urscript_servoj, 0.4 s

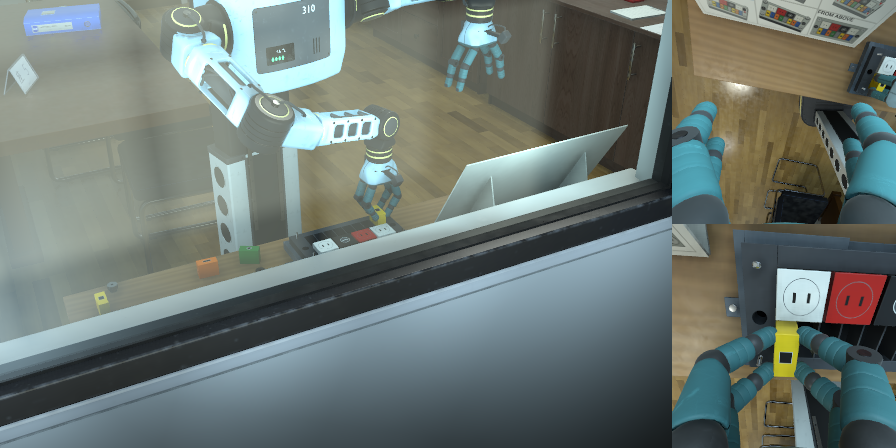R joints 65 -2 -105 90 -115 77 15, 299 93 70, -1 -1 -100, -12 -99 1, 14, tips 19 -12 130, 19 18 131, -19 15 131, -19 -15 130. L joints 118 98 -103 133 -82 103 -54, 322 361 337, 0 0 -100, 0 -100 0, 112, tips 19 66 131, 19 -66 131, -19 -66 131, -19 66 131. Torso joints 787. Base. Camera 1537 -896 966, -71 49 -51, 59 81 -3
servoj([1.1324, -0.0296, -1.8362, 1.5651, -2.0096, 1.3489, 0.2538]) # right
rq_move(224) # right
set_thumb([0.019, -0.012, 0.130]) # right
set_index([0.019, 0.018, 0.131]) # right
set_middle([-0.019, 0.015, 0.131]) # right
set_ring([-0.019, -0.015, 0.130]) # right
servoj([2.0532, 1.7034, -1.7917, 2.3156, -1.4396, 1.8001, -0.9375]) # left
rq_move(0) # left
set_thumb([0.019, 0.066, 0.131]) # left
set_index([0.019, -0.066, 0.131]) # left
set_middle([-0.019, -0.066, 0.131]) # left
set_ring([-0.019, 0.066, 0.131]) # left
set_torso([0.787])
set_base([0.000, 0.000, 0.0000])

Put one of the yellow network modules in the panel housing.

servoj([1.1271, -0.0307, -1.8406, 1.5574, -2.0139, 1.3423, 0.2513]) # right
rq_move(254) # right
set_thumb([0.019, 0.011, 0.116]) # right
set_index([0.019, -0.019, 0.106]) # right
set_middle([-0.019, -0.021, 0.106]) # right
set_ring([-0.019, 0.019, 0.107]) # right
servoj([2.0529, 1.7026, -1.7922, 2.3144, -1.4397, 1.7996, -0.9377]) # left
set_base([0.000, 0.000, 0.0001])
